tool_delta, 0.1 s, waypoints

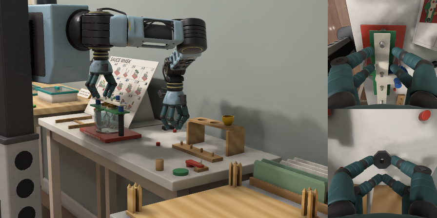R 41 380 1726, 1 100 1, 76 -1 65, 23, tips 19 -20 130, 19 20 131, -19 5 126, -19 -6 127. L -243 279 1845, -1 100 -2, 84 2 55, 30, tips 18 24 130, 19 -22 130, -19 -22 130, -19 23 131. Base. Camera 430, 0 18 98, 100 0 0

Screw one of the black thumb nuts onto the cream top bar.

R526465453501501471486t500516494i500475490m500490495r500510494 L507510462500500500507t500503500i500496500m500496500r500503500 B500500500
